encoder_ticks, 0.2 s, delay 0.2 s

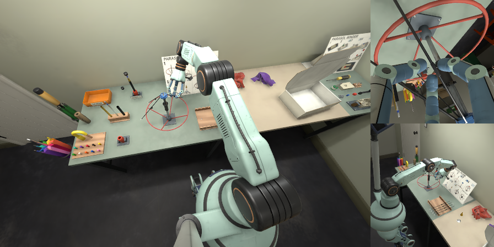R joints -7 64 41 24 96 -164, 548 175 175, -50 36 -79, -82 10 56, 19, tips 0 -17 146, 15 9 147, -15 8 146. Torso joints 283. Base. Camera 35 199 774, 45 -8 -89, -18 -98 0
1969,2778,2515,2322,3144,178,19,0,-17,146,15,9,147,-15,8,146,283,0,0,2048

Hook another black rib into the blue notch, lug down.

1992,2770,2450,2318,3195,246,19,0,-18,146,15,9,147,-16,9,146,283,0,0,2048
